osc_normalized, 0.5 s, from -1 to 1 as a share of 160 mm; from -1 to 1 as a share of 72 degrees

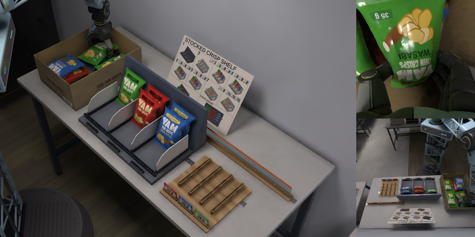R 464 680 34, -4 12 -99, -58 81 12, 76, tips 0 -51 176, 30 47 178, 0 48 178, -30 47 178. Base. Camera 553 -1256 1472, 11 69 -72, 99 -16 0

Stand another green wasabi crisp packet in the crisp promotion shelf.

[-0.001, 0.007, 0.356, -0.027, -0.015, -0.001, 0.02, 0.000, -0.007, 0.006, 0.000, 0.000, 0.000, 0.000, 0.000, 0.000, 0.000, 0.000, 0.000, 0.000, 0.000, 0.000]
